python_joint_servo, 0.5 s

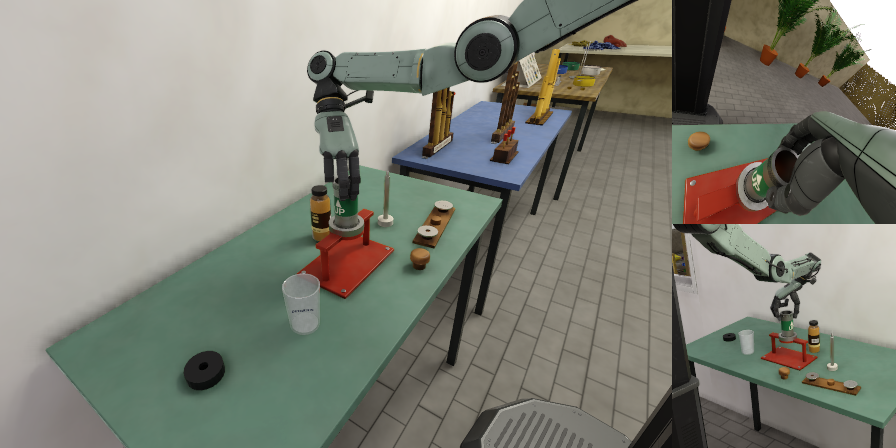R joints -14 50 38 31 -109 -123, 624 229 1038, 0 0 -100, -79 62 0, 51, tips 19 20 149, 31 91 150, 8 91 150, -14 49 80. Torso joints 837. Camera 94 780 1401, 61 -60 -52, -71 -70 -3
arm.servo_j([-0.252, 0.871, 0.656, 0.533, -1.908, -2.144])
arm.gripper.move(0.051)
arm.move_thumb(0.019, 0.020, 0.149)
arm.move_index(0.031, 0.091, 0.150)
arm.move_middle(0.008, 0.091, 0.150)
arm.move_ring(-0.014, 0.049, 0.080)
torso.move(0.837)

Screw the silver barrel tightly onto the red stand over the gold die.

arm.servo_j([-0.220, 0.750, 0.895, 0.617, -1.877, -1.865])
arm.gripper.move(0.033)
arm.move_thumb(0.021, 0.045, 0.143)
arm.move_index(0.030, 0.078, 0.148)
arm.move_middle(0.008, 0.080, 0.147)
arm.move_ring(-0.014, 0.049, 0.075)
